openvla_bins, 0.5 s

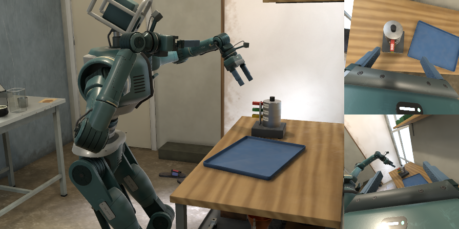R 36 -240 1446, 74 -13 66, 67 21 -71, 110. L 327 -152 1962, 52 86 -4, -47 24 -85, 110. Base. Camera 626, -3 -97 -26

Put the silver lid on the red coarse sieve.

done
